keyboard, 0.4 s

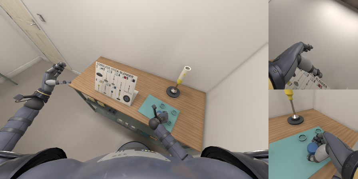R 214 759 286, -7 85 52, 99 0 13, 53, tips 15 12 125, 21 83 126, 4 77 126, -12 78 121, -27 84 111. L -388 374 377, 90 -6 44, 42 43 -80, 96, tips 15 12 123, 21 -106 124, 4 -106 125, -13 -107 122, -28 -104 102. Camera 810, 0 82 57, 100 0 0

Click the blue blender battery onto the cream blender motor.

R> x12 thumb 0 5 0 index 0 -7 0 middle 0 -2 0 ring 0 -6 0
